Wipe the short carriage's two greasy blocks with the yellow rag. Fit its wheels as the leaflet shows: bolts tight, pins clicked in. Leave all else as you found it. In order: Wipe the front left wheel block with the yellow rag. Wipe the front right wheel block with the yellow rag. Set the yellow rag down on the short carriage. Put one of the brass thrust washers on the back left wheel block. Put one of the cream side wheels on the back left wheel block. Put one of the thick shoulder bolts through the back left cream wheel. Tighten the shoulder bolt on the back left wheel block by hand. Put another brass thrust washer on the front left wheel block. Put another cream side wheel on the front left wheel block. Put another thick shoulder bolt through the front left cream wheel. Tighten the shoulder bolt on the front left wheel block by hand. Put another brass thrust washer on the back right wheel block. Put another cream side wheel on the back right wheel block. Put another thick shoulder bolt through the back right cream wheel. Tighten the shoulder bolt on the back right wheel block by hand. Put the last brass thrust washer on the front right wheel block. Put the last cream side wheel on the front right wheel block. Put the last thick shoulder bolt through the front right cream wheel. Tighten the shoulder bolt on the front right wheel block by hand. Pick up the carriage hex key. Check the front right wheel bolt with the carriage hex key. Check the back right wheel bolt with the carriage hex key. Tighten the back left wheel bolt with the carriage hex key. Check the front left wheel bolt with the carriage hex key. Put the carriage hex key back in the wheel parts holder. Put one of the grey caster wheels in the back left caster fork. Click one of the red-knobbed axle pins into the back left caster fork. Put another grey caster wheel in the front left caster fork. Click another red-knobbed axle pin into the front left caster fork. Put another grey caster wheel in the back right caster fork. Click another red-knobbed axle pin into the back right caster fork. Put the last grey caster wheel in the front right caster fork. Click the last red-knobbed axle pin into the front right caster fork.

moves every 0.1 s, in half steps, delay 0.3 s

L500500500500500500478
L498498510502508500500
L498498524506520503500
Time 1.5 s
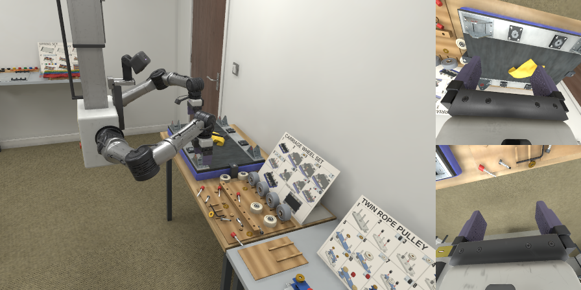C528 R497668544500600500539500408094e444642484 L480658637500600500462500592094e425625696

L496496546514538511500
L494492566525556519500e490484500
L494490580534566526500e481454482
L493488584541568534500e476438463
L491486584545564543500e477440449
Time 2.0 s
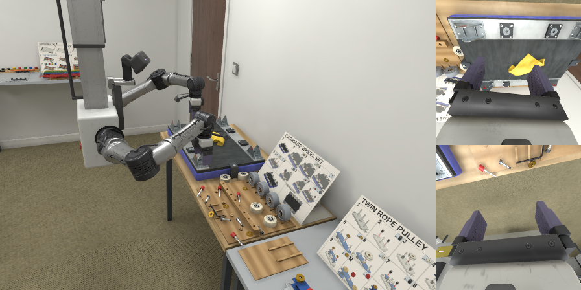C528 R497668544500600500539500408094e444642484 L479658644495600508482491598077e425625697

L491484584544560549500e480444440
L493484584537560553500e481454446
L494484588527560556500e486472475
L495486586505560550500e486490524
L495490584482560542500e478500565
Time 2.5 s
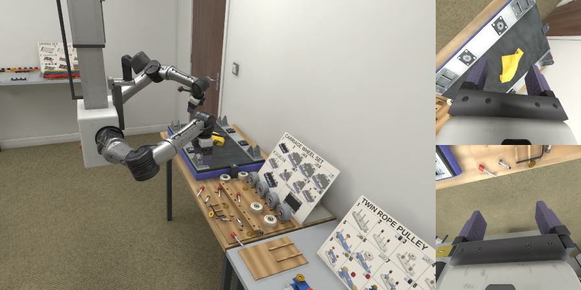C528 R497668544500600500539500408094e444642484 L477654666478583551548464580072e419612688

L499496575459556527500e467506592
L502498559439552509500e458514608
L502500543430546496500e453522614
L502500533429540487500e452532609
L502498525440530485500e462534587
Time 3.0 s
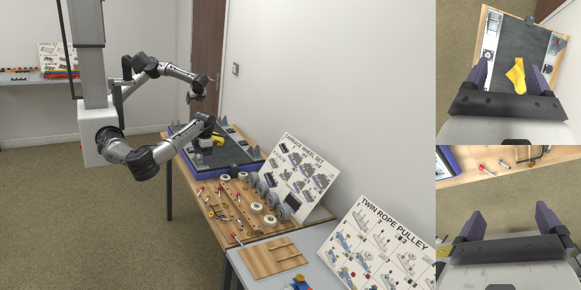C528 R497668544500600500539500408094e444643484 L476652686478580556589493545072e414609697

L501498516457520488500
L501500506475510493500
L500500500491504496500
hold
hold
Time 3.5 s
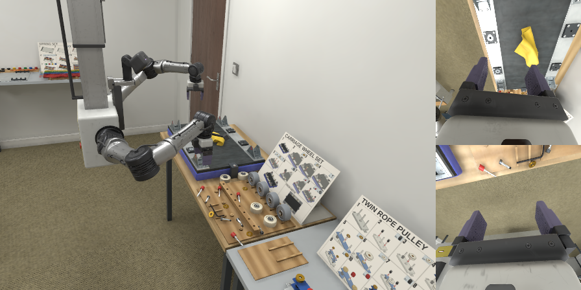C528 R497669544500600500539500408094e444643484 L477652695499600506599500513072e403616722

L502502500500498500518
L511516498500494502500
L521534494500488502500
L537560488498478500500
L550582483498470498500e542530481
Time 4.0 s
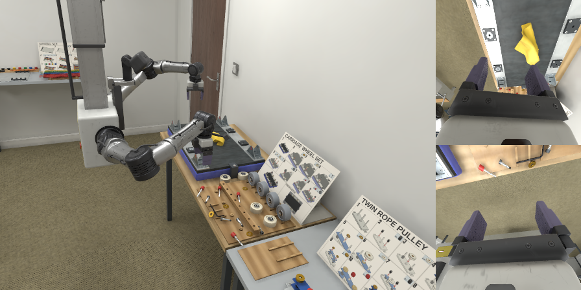C528 R497668544500600500539500408094e444642484 L477652695500600503599500513072e402617723

L558596480498464500500e550536472
L563600477498460500500e557546466
L565604477498460498500e557554464
L565604479498462498500e556560461
L558600480498464498500e552562461
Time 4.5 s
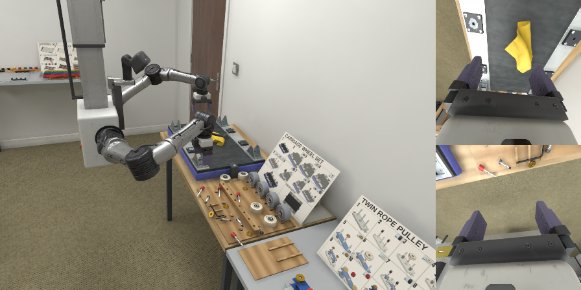C528 R497668544500600500539500408094e444642484 L488669692499600502594500534090e412625719

L550596483498468498500e545560463
L537586488498478498500e533552473
L521574494500488498500
L509564497
L502556500500498500500
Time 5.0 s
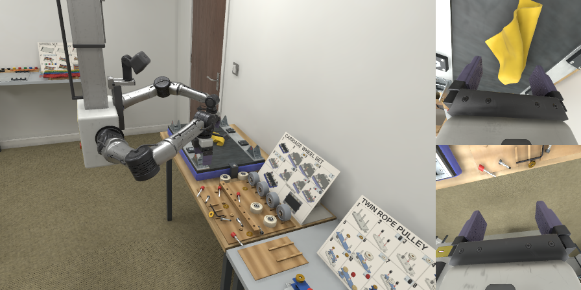C528 R497668544500600500539500408094e444642484 L505699686499600500576501565090e426641709

L500542500
L500526500
L500512500
hold
hold
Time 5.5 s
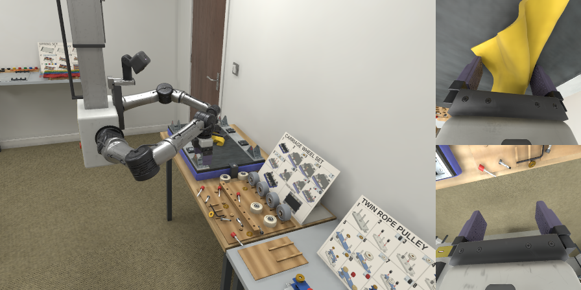C528 R497668544500600500539500408094e444642484 L506713685499600500573501568090e430650707

L500500500500500500490
L500500500500500500490
L500500500500500500490
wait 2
L500500500500500500490
L500500500500500500490
L500500500500500500490
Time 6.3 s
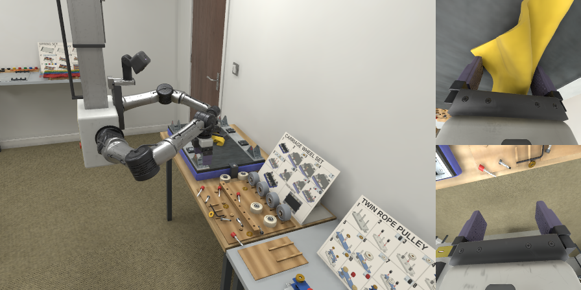C528 R497668544500600500539500408094e444642484 L506714685500600500573500568089e430651707

L500500500500500500490
L500500500500500500490
L500500500500500500490
L500500500500500500490
L500500500500500500490
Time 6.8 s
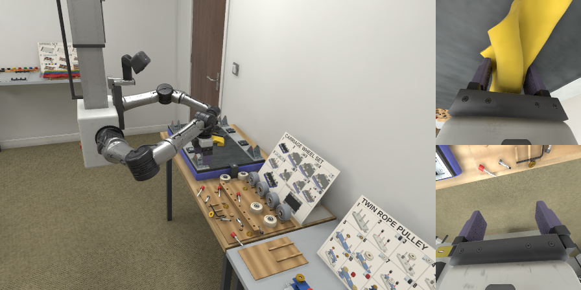C528 R497668544500600500539500408094e444642484 L506714685500600500573500568061e430651707

L500500500500500500490
L500500500500500500490
L500500500500500500490
L500500500500500500490
L500500500500500500490
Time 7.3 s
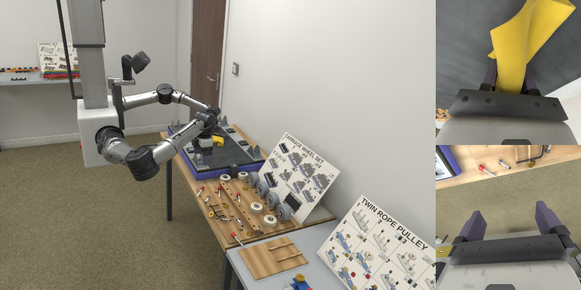C528 R497668544500600500539500408094e444642484 L506714685500600500573500568034e430651707

L500500500500500500490
L500500500500500500491
L500500500500500500492
L500500500500500500493
L500500500500500500493
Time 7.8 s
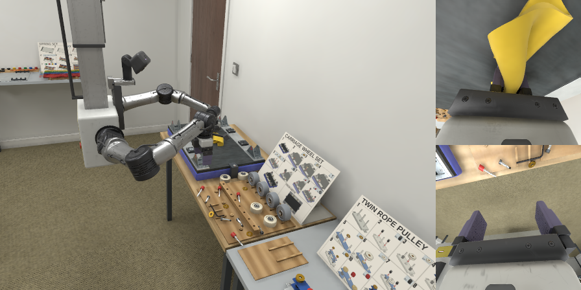C528 R497668544500600500539500408094e444642484 L506714685500600500573500568016e430651707

L500500500500500500493
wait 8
L500494500
L500480500
L498464500e494476499
L488454500e486464508
L471452501e478458522
L442462504e459452547
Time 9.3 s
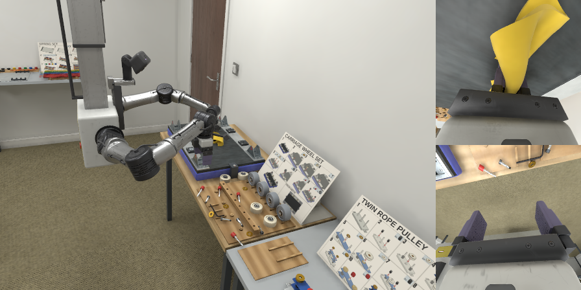C528 R497668544500600500539500408094e444642484 L506712685500600500573500568013e430650707

L412476504e444450565
L387490504e430454575
L378498502e424460572
L376502502e426466564
L382502503e429474556
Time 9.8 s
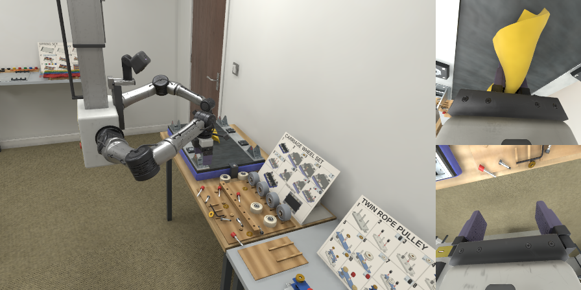C528 R497668544500600500539500408094e444642484 L498702685500600500573500568013e421638716

L404510503e443486545
L433522502e464498530
L464530500e487508516
L486534499e501514506
L498530500
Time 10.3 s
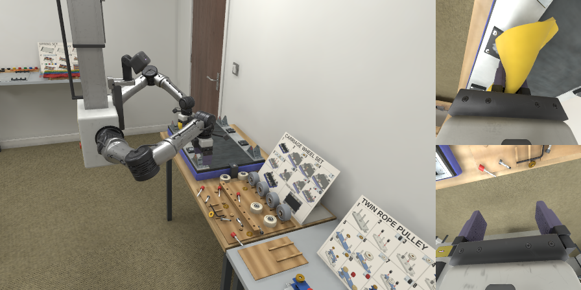C528 R497668544500600500539500408094e444642484 L464703686500600500573500568013e402630733

L500520500
hold
L500504500
hold
hold
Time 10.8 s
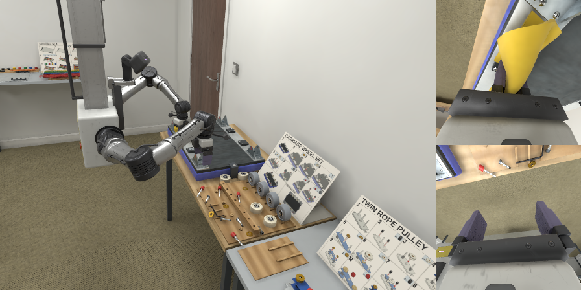C528 R497668544500600500539500408094e444642484 L459710686500600500573500568013e401633735

hold
L506502503
L509502506
L503502509
L492502509
L485502505
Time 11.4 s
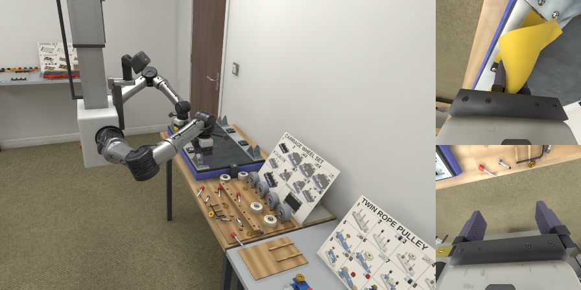C528 R497668544500600500539500408094e444642484 L460710687500600500573500568013e401633735

L480502496
L486502485
L496504479
L507504481
L517502487
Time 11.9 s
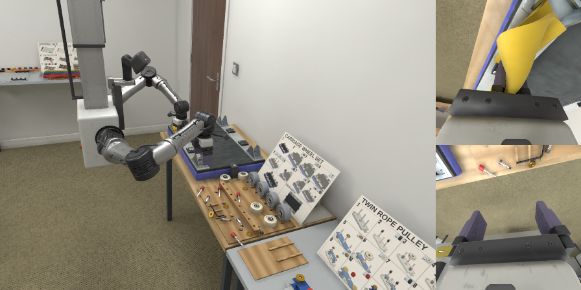C528 R497668544500600500539500408094e444642484 L458710688500600500573500568013e399633736

L523502498e514500488
L521502510e507500493
L510502522
L499502528
L484502523
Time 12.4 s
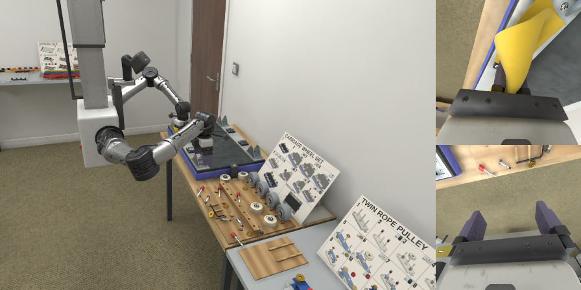C528 R497668544500600500539500408094e444642484 L461710685500600500573500568013e403633733

L474502512
L472502495
L477502480
L493502470
L510502469
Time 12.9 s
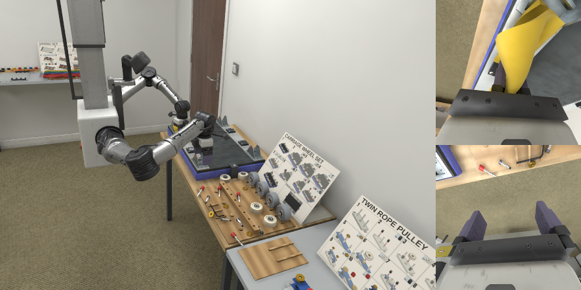C528 R497668544500600500539500408094e444643484 L459710689500600500573500568013e399633736

L524502478
L532502493e521500483
L530502514
L521502528
L502502535
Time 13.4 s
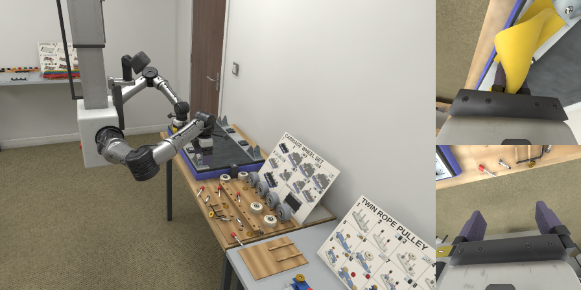C528 R497668544500600500539500408094e444642484 L458710683500600500573500568013e402633734

L482502533
L466502520
L459502501
L467502478e492488501
L483502460e511486486
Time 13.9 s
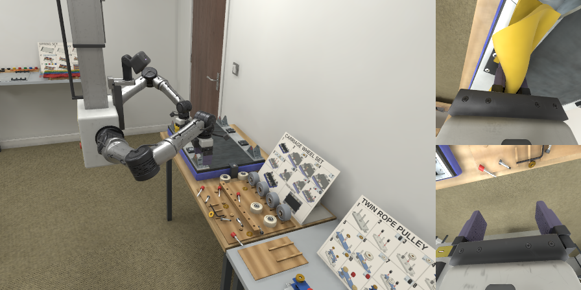C528 R497668544500600500539500408094e444642484 L460710690500600500573500568013e401634736

L505502458e527492476
L528500466
L541500489
L543502512
L529502534
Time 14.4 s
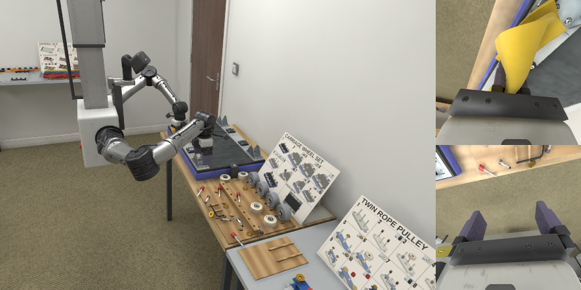C528 R497668544500600500539500408094e444642484 L456710683500600500573500568013e400632735

L510502546
L482502544
L460502529e463492524
L451502501
L456502476
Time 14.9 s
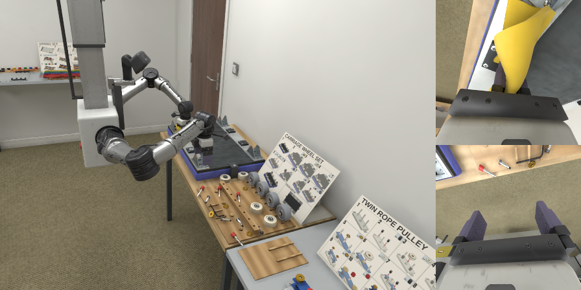C528 R497668544500600500539500408094e444642484 L464710688500600500573501568013e403635734

L477502457
L503500450
L529502461
L547502478
L545500508e521506485
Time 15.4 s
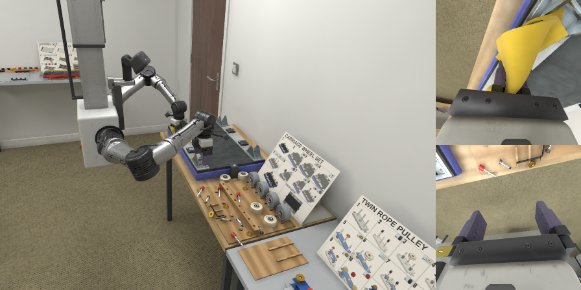C528 R497668544500600500539500408094e444642484 L454710686500600500573500568013e398632737

L537500533e504506499
L514502547e485506516
L492502547
L486502530
L494502511
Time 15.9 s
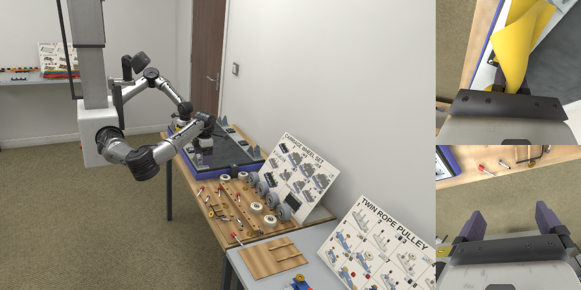C528 R497668544500600500539500408094e444642484 L464710686499600500573501568013e405634732

hold
hold
hold
L500490500
L500476498
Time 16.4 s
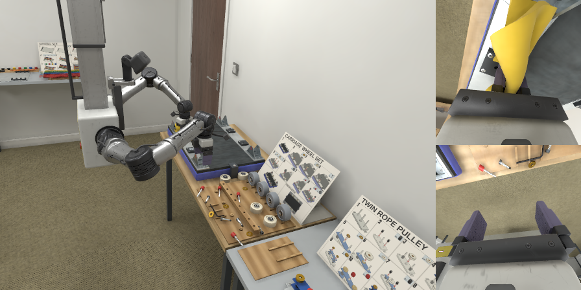C528 R497668544500600500539500408094e444642484 L462710691500600500573500568013e401634736

L504462489
L509456473
L519466440e531476463
L528482410e553480442
L536494389e566488427
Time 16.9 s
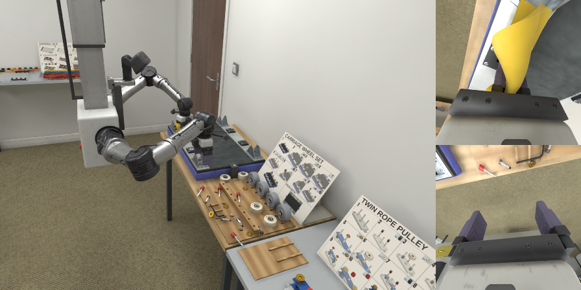C528 R497668544500600500539500408094e444643484 L463704690500600500573500568013e400632735

L538500379e570496417
L538504377e569502411
L538506381e563506410
L530514402e550512424
L521522427e539518442
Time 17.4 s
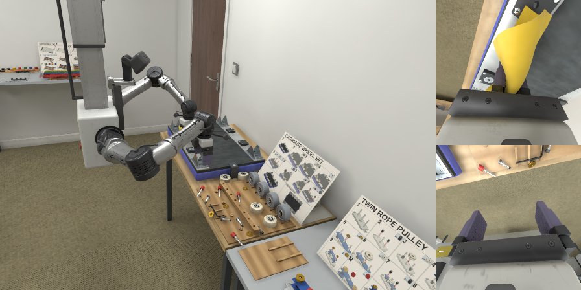C528 R497668544500600500539500408094e444642484 L471701663499600500573500568013e414628719

L513532460e524520468
L505534485
L500530498
L500520502
L500510502
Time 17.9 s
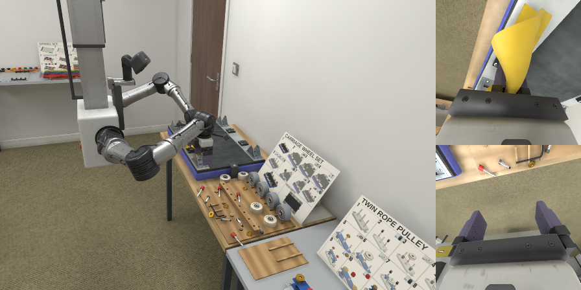C528 R497668544500600500539500408094e444642484 L478706643499600500573500568013e427632701

hold
L500502500
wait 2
L508502503
L511502506
L503502509
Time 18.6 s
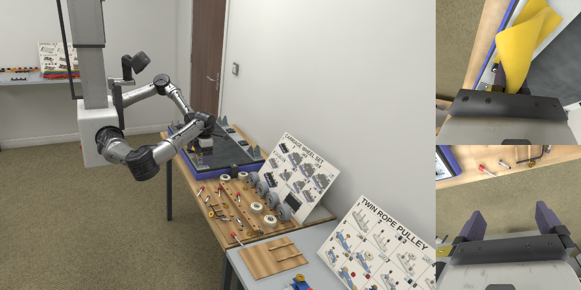C528 R497668544500600500539500408094e444642484 L478710643500600500573500568013e428634700

L492502511
L485502505
L483502495
L486502485
L496502479
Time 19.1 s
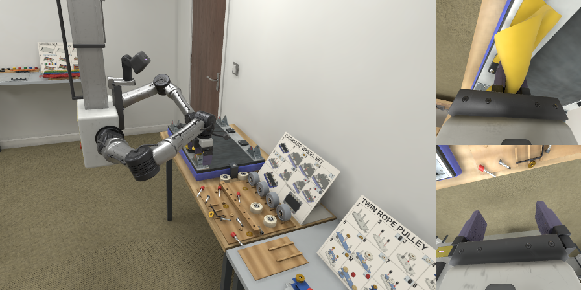C528 R497668544500600500539500408094e444642484 L478710645500600500573500568013e427635702

L508502479
L517502485e510502479
L521502498
L521502510
L512502523
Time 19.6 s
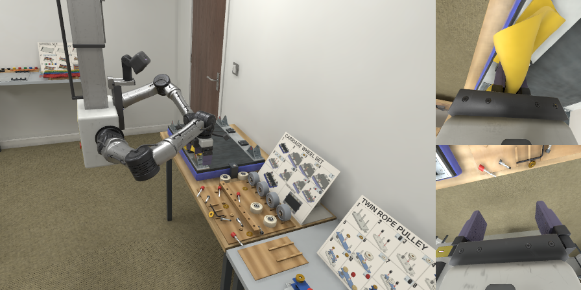C528 R497668544500600500539500408094e444642484 L477710641499600500573500568013e428635700

L499502526
L484502522
L474502512
L472502495
L477502480
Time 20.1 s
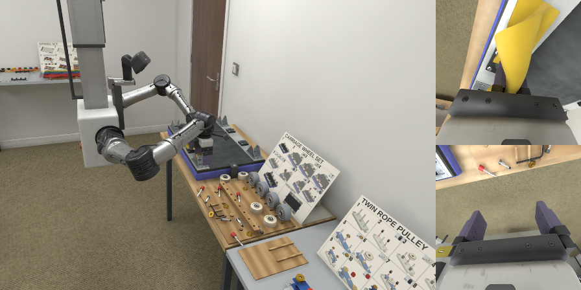C528 R497668544500600500539500408094e444642484 L480710644500600500573501568013e428635701

L493502470e506494479
L508500469
L522500478
L532502492
L532502512
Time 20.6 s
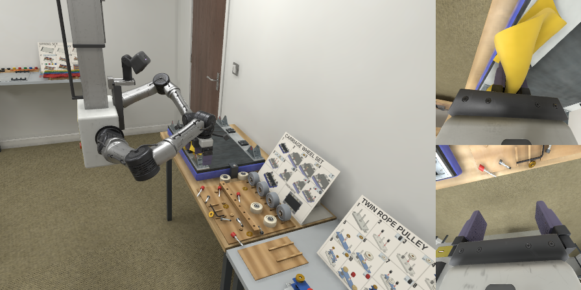C528 R497669544500600500539500408094e444642484 L475710641500600500573500568013e427633701

L521502528
L502502537
L481502535e483488529
L466502518
L460502499
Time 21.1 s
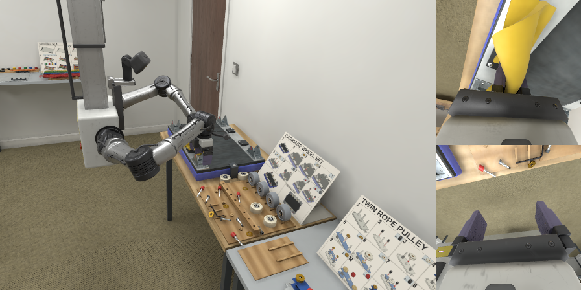C528 R497668544500600500539500408094e444642484 L481710642499600500573501568013e429636699

L468502476
L482502462
L505502458
L527500464
L541500487e517512473
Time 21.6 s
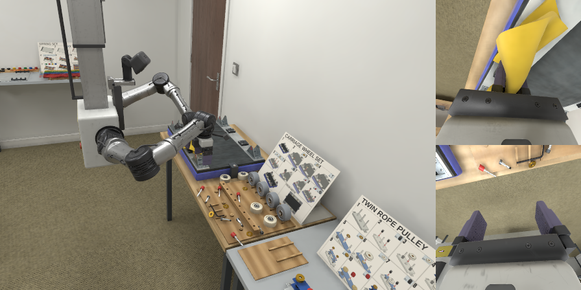C528 R497668544500600500539500408094e444643484 L474710644500600500573500568013e426633703

L545502510e510512488
L530502534
L508502546
L480502543
L460502529
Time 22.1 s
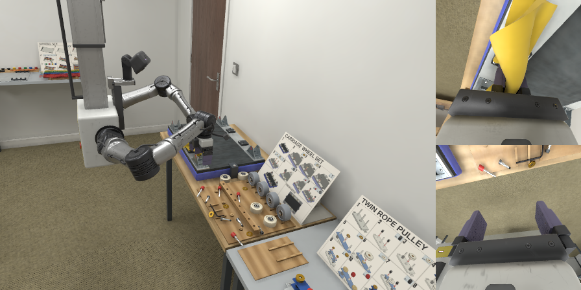C528 R497668544500600500539500408094e444642484 L481710639499600500573501568013e430636697

L453500504
L455502478e492480499
L477502457e504486476
L501500449e517500462
L527500460e521512463
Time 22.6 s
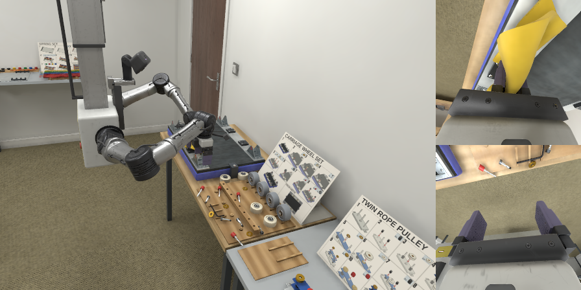C528 R497668544500600500539500408094e444642484 L476710647500600500573500568013e426634705

L544502480e520518469
L547500508e510518488
L537500533
L512502547
L492502547
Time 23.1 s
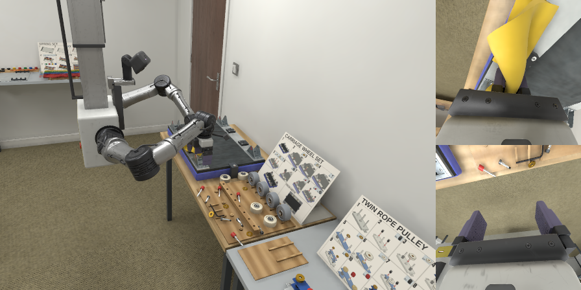C528 R497668544500600500539500408094e444642484 L479710638499600500573501568013e430635696

L488502532
hold
hold
hold
L500490500
